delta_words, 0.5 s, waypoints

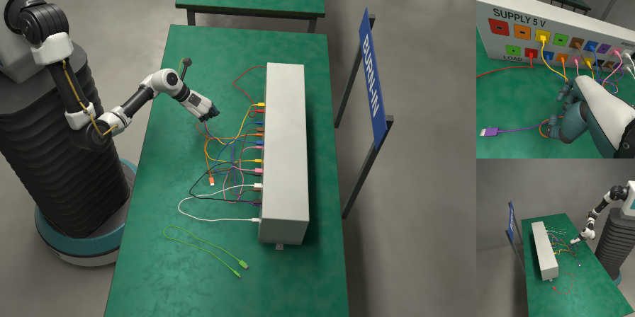R -77 1263 1091, 16 94 29, 88 0 -48, 15, tips 17 26 107, 17 69 108, 7 43 74, -10 40 66, -22 39 59. Base. Camera 1344, 3 82 57, 100 -3 0

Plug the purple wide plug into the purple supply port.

R left 8 down 57 away 98 tipnear 2 ccw 24 tipleft 1 close 1t500500500i500500500m500500500r500500500l501500499 B500500500
